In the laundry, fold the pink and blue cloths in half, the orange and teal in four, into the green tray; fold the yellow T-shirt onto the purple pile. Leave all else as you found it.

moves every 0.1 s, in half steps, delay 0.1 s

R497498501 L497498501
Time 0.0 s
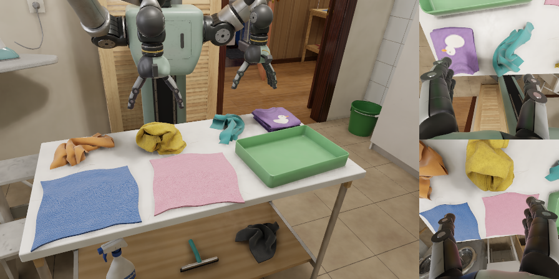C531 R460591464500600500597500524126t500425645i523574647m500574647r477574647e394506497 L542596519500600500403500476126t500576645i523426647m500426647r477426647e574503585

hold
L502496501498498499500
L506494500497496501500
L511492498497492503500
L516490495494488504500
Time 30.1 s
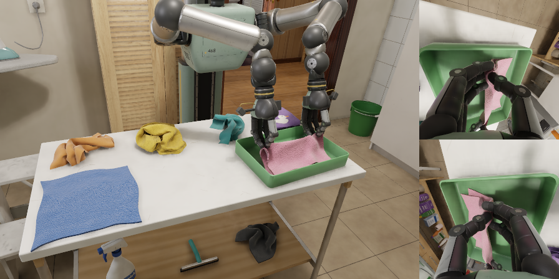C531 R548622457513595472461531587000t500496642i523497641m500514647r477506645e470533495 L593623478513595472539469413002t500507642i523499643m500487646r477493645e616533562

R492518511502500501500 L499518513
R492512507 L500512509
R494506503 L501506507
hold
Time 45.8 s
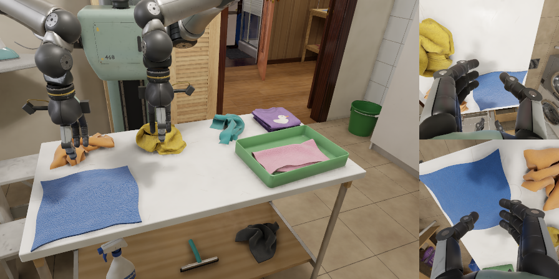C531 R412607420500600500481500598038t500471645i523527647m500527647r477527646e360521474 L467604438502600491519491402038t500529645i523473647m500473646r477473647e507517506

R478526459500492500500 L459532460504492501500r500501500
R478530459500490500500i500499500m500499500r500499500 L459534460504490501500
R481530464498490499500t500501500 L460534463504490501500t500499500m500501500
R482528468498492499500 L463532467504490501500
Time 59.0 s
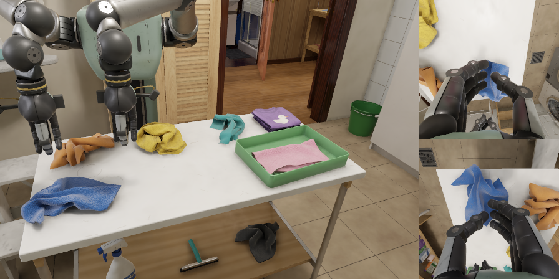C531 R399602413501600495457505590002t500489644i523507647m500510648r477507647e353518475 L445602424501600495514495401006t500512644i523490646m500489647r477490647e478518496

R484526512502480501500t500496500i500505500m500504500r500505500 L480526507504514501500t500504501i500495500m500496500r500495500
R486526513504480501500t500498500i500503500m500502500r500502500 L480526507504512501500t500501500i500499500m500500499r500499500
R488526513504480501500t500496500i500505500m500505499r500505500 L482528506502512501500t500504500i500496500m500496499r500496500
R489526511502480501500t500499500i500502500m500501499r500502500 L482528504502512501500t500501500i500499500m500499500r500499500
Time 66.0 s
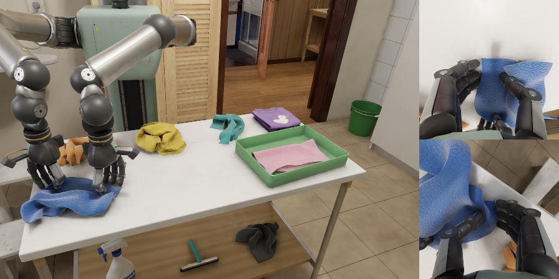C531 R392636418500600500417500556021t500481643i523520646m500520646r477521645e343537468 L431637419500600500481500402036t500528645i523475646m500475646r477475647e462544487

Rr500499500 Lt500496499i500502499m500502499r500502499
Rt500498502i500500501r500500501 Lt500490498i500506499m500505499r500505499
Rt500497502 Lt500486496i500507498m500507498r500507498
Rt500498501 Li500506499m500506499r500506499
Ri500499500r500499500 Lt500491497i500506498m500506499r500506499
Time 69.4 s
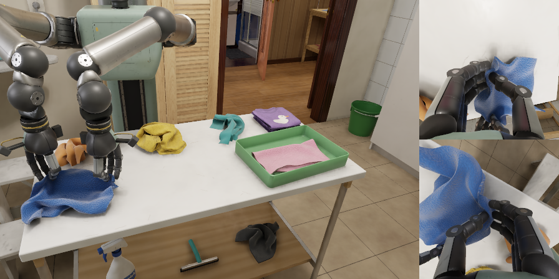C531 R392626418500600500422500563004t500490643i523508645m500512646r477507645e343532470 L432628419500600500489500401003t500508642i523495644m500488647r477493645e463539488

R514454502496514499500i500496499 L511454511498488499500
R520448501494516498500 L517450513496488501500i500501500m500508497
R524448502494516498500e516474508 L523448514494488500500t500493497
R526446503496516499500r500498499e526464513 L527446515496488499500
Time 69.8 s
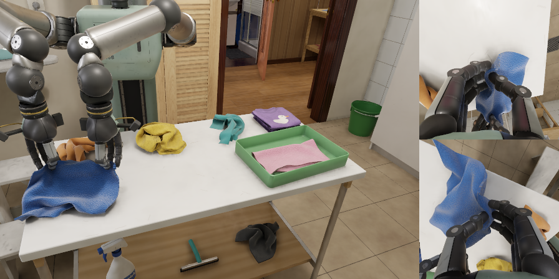C531 R395616417501600497429503571004t500490643i523507645m500512646r477507645e344528471 L434618421500600497497497400003t500508642i523495644m500488647r477494645e468532490

R530446504496516499500e530466512 L529446516496488499500
R531446502496516499500 L529448516496488499500r500503499
R531448502494516498500 L529448514496488499500e522462520
R531448502494516498500e529470514 L530448512496490499500t500492497e519462524
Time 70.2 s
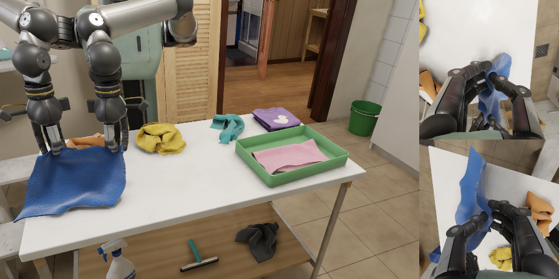C531 R401605417502600494438506579004t500490643i523507645m500512646r477507645e348520474 L440606423502600493506493400002t500508643i523496644m500488647r477494645e476524494

R528450503494514498500e531468516 L528448512494492498500e520468520
R530452504495512497500e528478512 L528452512494492500500e520474518
R531454502495510497500 L530454510496492501500i500501500m500509497
R531452500495510497500 L531454508496492499500
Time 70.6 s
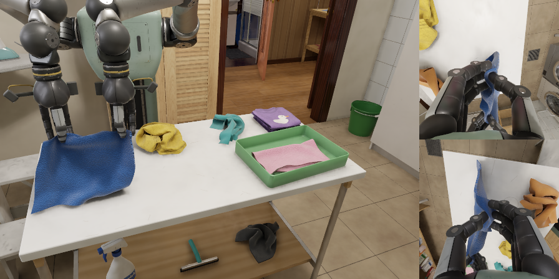C531 R408594417503599490447510584004t500491643i523507645m500512646r477507644e353514478 L446596425503599489513489401002t500507643i523496644m500487647r477494645e481515499

R531454500495512497500e533476517 L530454510494494498500r500503499e514468524
R531454502495512497500e536474520 L530454510494494500500e518466527
R534452505494510498500 L532452513494492500500
R535454501494510498500 L535454509494492498500
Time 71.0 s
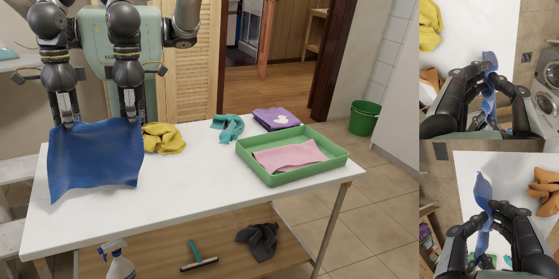C531 R415584417504599486455515588004t500491643i523507645m500512646r477507644e359509482 L452586426503599485518485403002t500507643i523496644m500487647r477494645e486508505

R535456499495512497500 L535456507494494498500t500492496
R529464499495510497500e533486515 L531462506494494498500
R520472501494508498500e527484515 L523472506496496499500
R512480503e518492509 L513482506498498499500
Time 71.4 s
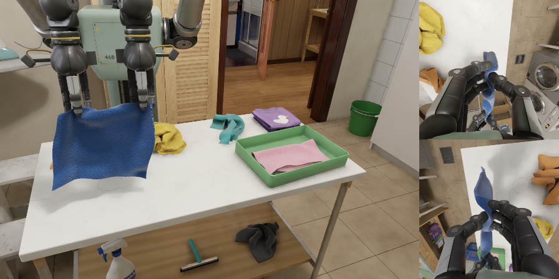C531 R422576417505598482462519591003t500491643i523507645m500512646r477507645e366505485 L459577428505598481522481404002t500507643i523496644m500487647r477494645e491503510

Re510502501
hold
hold
hold
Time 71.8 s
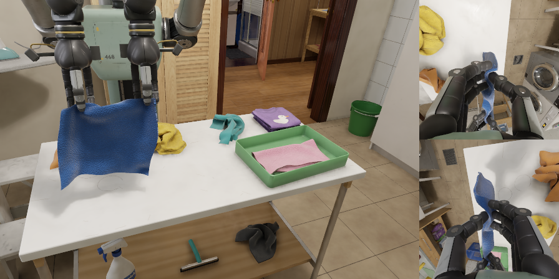C531 R424572417505598480464521591003t500490643i523507645m500512646r477507645e368504486 L462574428505598480524479405002t500507643i523496644m500487647r477494645e491502511

hold
hold
hold
hold
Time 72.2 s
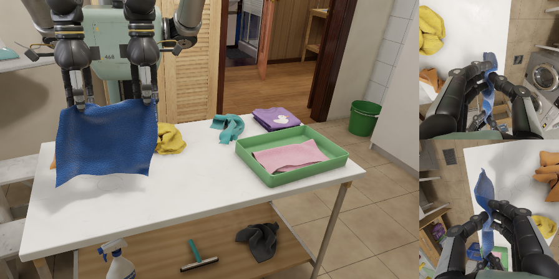C531 R424573417505598480464521591003t500490643i523507645m500512646r477507645e368504486 L462574428505598480524479405002t500507643i523496644m500487647r477494645e491502511

hold
hold
hold
hold
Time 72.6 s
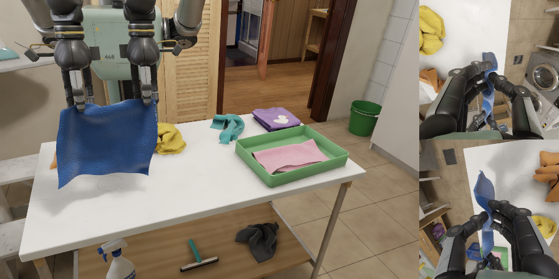C531 R424573417505598480464521591003t500490643i523507645m500512646r477507645e368504486 L462574428505598480524479405002t500507643i523496644m500487647r477494645e491502511

hold
hold
hold
hold
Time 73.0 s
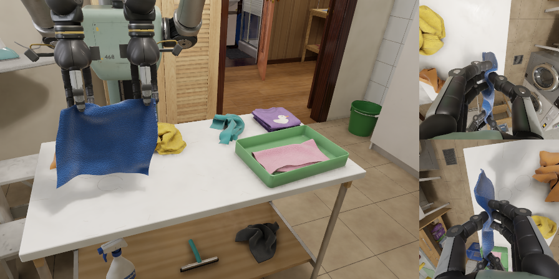C531 R424573417505598480464521591003t500490643i523507645m500512646r477507645e368504486 L462574428505598480524479405002t500507643i523496644m500487647r477494645e491502511

hold
hold
hold
hold
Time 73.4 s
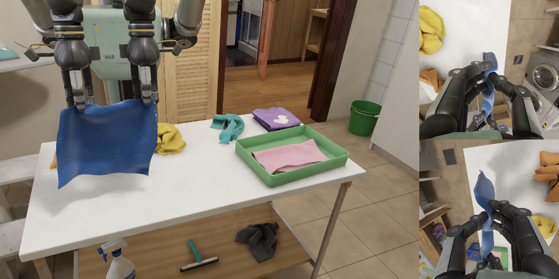C531 R424573417505598480464521591003t500490643i523507645m500512646r477507645e368504486 L462574428505598480524479405002t500507643i523496644m500487647r477494645e491502511

hold
hold
hold
hold
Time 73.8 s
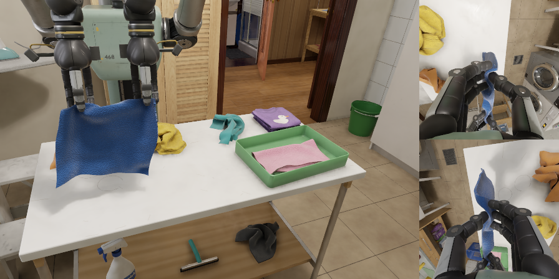C531 R424573417505598480464521591003t500490643i523507645m500512646r477507645e368504486 L462574428505598480524479405002t500507643i523496644m500487647r477494645e491502511

hold
hold
hold
hold
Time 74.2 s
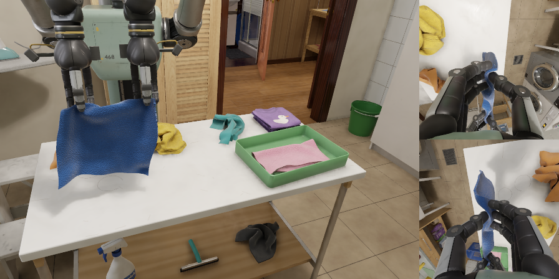C531 R424573417505598480464521591003t500490643i523507645m500512646r477507645e368504486 L462574428505598480524479405002t500507643i523496644m500487647r477494645e491502511

hold
hold
Le505514489
L499498502500498500500e508524484
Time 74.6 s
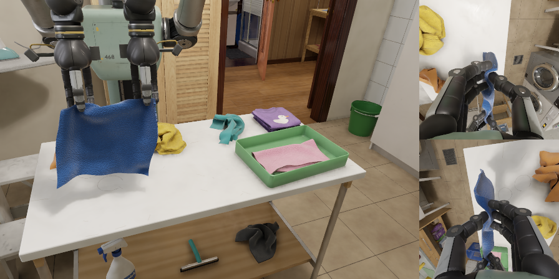C531 R424573417505598480464521591003t500490643i523507645m500512646r477507645e368504486 L462574428505598480524479405002t500507643i523496644m500487647r477494645e491502511

R502500492 L503500495500498500500
R505500474498500499500 L509500475496500499500
R510502455494500498500 L514500454494500498500
R515506436490502497500 L519504437492498498500e466534464
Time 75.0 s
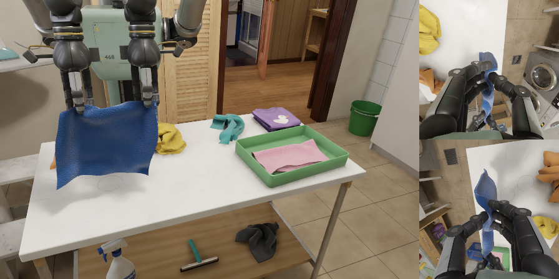C531 R424573414505598479464521591003t500490643i523507645m500512646r477507645e371505486 L462574425505598479524478405002t500507643i523496644m500487647r477494645e492506508

R518508426490502497500 L521508427490496497500e470550459
R517512428488500497500 L523514429488496497500e469548461
R516514438488500497500 L520516439488498497500
R511514449488502497500 L517516451488498497500
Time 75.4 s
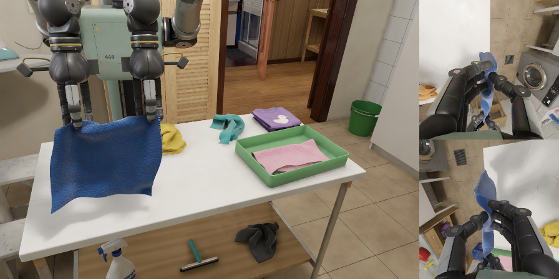C531 R429575396507596472465528589003t500490643i523507645m500512646r477507645e382513483 L467577408507596472525471408002t500507643i523496644m500488647r477494645e485514500

R508516461488502497500 L515516460488498497500
R506520469488502497500 L511518468488498499500
R502526476490502497500 L509524475490498499500
R501532482 L507530483494498498500
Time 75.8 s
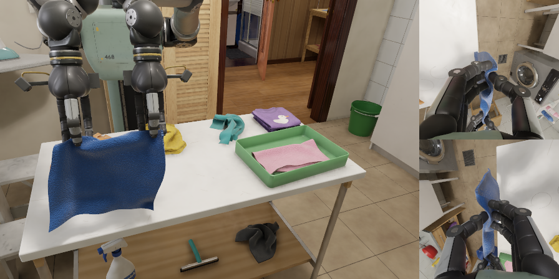C531 R431580387509593465467536587003t500490643i523507645m500511646r477507645e387520480 L470581398509593465526464410002t500508643i523496644m500488647r477494645e483519497

R501536488 L505536489
R500542494 L503542495
R498542501500500500500 L501544502502500501500
R494544513504500501500e495528486 L499544512504500501500
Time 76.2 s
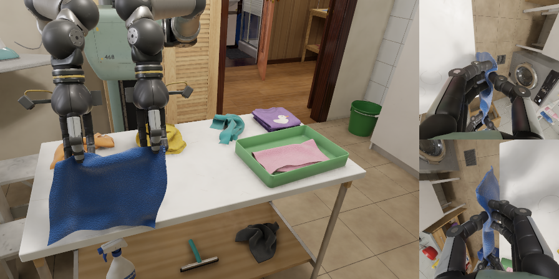C531 R432588384509593464467537587003t500490643i523507645m500511646r477507645e387525478 L470590396509593464526463411002t500508643i523496644m500488647r477494645e484523494

R490542522506502502500 L496540522506500502500
R488542530506502502500 L494540531506500502500
R487542540506500502500 L492542539506498502500
R486542544506500502500 L491542543506498502500
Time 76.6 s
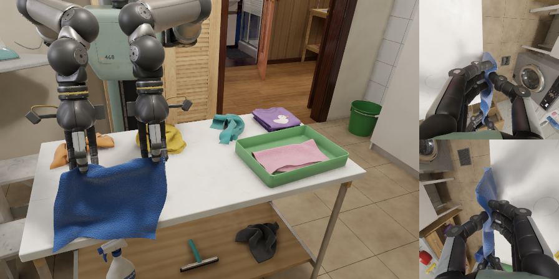C531 R431598389508594468467533588003t500490643i523507645m500511646r477507645e383527475 L469600400508594468526467409002t500508643i523496644m500488647r477494645e488526494

R484540545508502502500 L490540545508500502500
R484540545508500502500 L490538545508500502500
R486538544508500502500 L490538545508500502500
R487536542508502502500 L491536543508500502500
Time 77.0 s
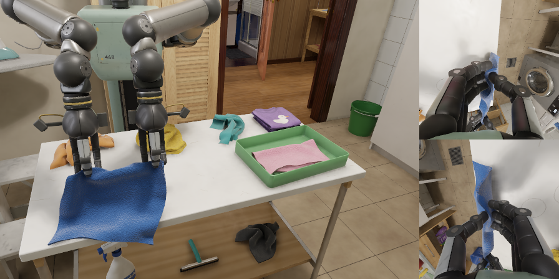C531 R428607398507596473466528590003t500490643i523507645m500512646r477507645e374527473 L467609409507596473527472408002t500508643i523496644m500488647r477494645e495528495

R486536544508500502500 L491536543510500503500
R486534544510500503500 L490536545510498503500
R486532546510500503500 L490534547510498503500
R485532548510502503500 L490530547510500503500e512508501
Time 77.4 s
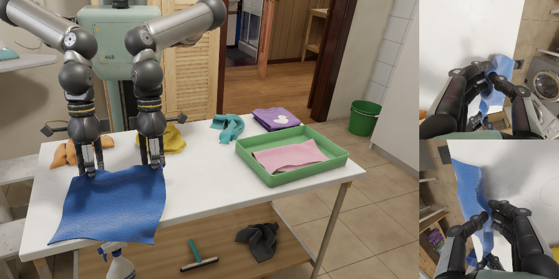C531 R426615407505598479466522591003t500491643i523507645m500512646r477508645e368528471 L465617418505598479528478406002t500507643i523496644m500487647r477494645e499531495

R486530546510502503500 L490528547508500502500
R486526546510500503500 L490526547508500500500
R486524546510500503500 L490524547510500501500
R485522548510500503500 L489522549512500503500
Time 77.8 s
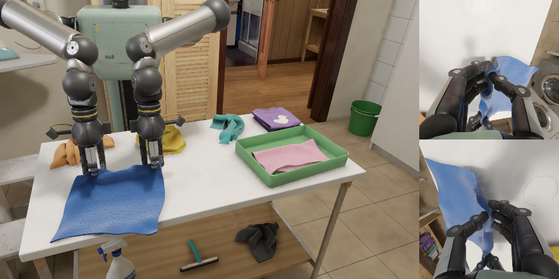C531 R424622417504599485465515593003t500491643i523507645m500512646r477508645e364529470 L462623428504599485527484405002t500507643i523496644m500487647r477494645e503533495

R485518548512500503500 L489518549512500503500
R485514550512502503500 L489514551512500503500e508504502
R485514548512502503500 L490514547512500503500e501494502
R488514538514500504500 L492514539512500503500e496492501
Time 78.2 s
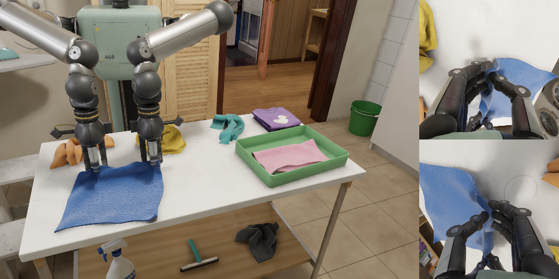C531 R421626427502600493466507594003t500491643i523508646m500512647r477508645e360531469 L460628438502600493528493404002t500507643i523496644m500487647r477494645e505534496

R491514527512500503500 L495514528512500503500
R494516513 L498514514
R497516505504500501500 L500514506504498501500
R497514503 L501514502
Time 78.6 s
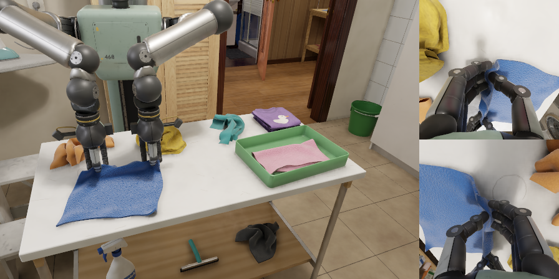C531 R420629431501600499465501594003t500491643i523508646m500512647r477508645e360532469 L459631442500600499528499404002t500507643i523496644m500487647r477494645e505534496

R498514499 L502514501
R499516498 L502516499
R499514496 L503514497
R500512494 L503510497
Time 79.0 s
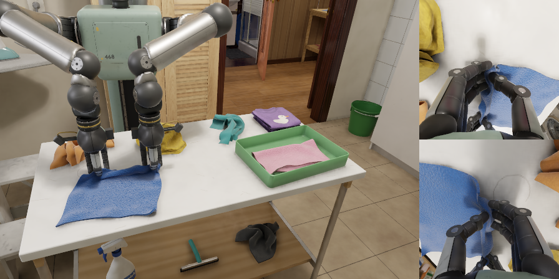C531 R420633430501600500465500594003t500491643i523508646m500512647r477508645e361535468 L459635441500600500528500404002t500507643i523496644m500487647r477494645e504536495

R499508496 L503506497
hold
hold
hold
R495500503 L500500506t500493497m500509497
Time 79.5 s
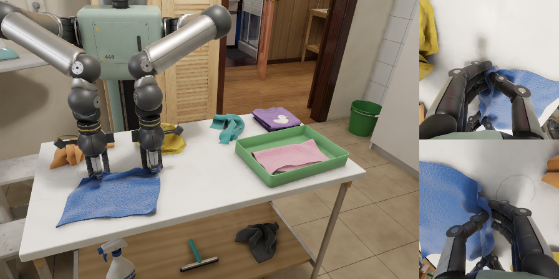C531 R421634429501600501465500594003t500491643i523508646m500512647r477508645e362536468 L459636440500600500528500404002t500507643i523496644m500487647r477494645e504537494

R495500505 L500500508t500495498i500499500m500508497r500503499
R496500507t500505498i500498499m500495498r500499500 L499500510t500497499i500497501m500506498r500501500
R496500509t500499501i500503500m500499499r500503501 L499498510t500502501i500495502m500503499r500497501
R495500511t500493502i500507501m500502500r500506502 L499498510t500508502i500490502m500498499r500492501
